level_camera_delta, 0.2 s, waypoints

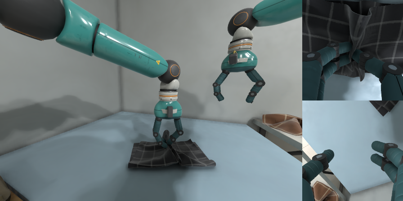R 288 38 348, 1 100 0, -70 1 71, 59, tips 0 -39 146, 12 38 147, -12 38 147. L 56 191 322, 1 100 0, 100 -1 2, 0, tips 0 6 142, 12 -9 145, -12 -9 145. Base. Head -5 8. Camera 197, 0 14 99, 100 0 0

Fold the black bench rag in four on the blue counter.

R500500500500500500501t500499500i500500500m500500500 L500489500500500500500t500479487i500518492m500518492 B500500500
